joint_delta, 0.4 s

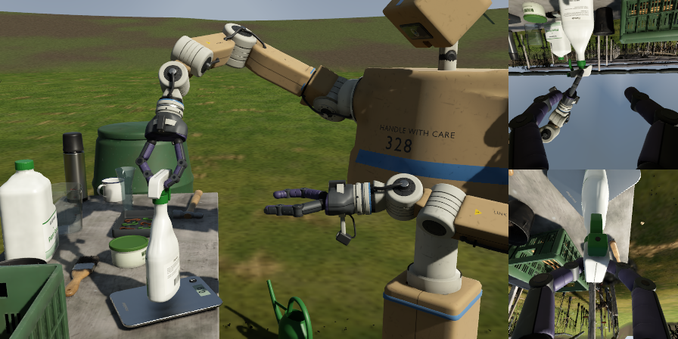R joints -40 129 34 89 -43 26 13, 516 -402 1172, 44 25 -86, -50 87 0, 17, tips 0 -15 145, 0 18 146. L joints 49 11 -72 103 -2 -27 -40, 430 -155 1154, 49 -87 -9, 87 49 0, 84, tips 0 51 146, 0 -50 146. Torso joints 604. Camera 1177 439 1434, -74 -64 -22, -66 76 -1

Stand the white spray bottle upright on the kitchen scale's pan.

R483487479464517514462485t500534480i500452464 L500501500501500500500501t500500500i500499500
